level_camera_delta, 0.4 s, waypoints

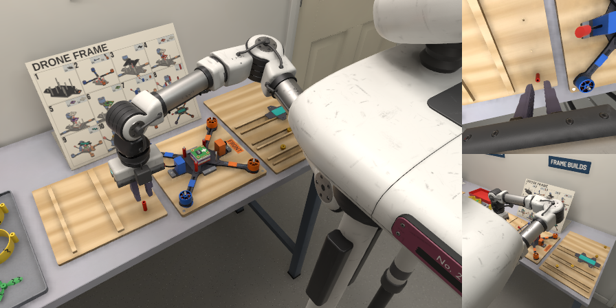R -194 724 600, 0 100 0, 84 0 54, 19. Base. Camera 800, 2 70 71, 100 -2 0

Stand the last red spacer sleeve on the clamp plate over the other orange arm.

R497536501500500500500
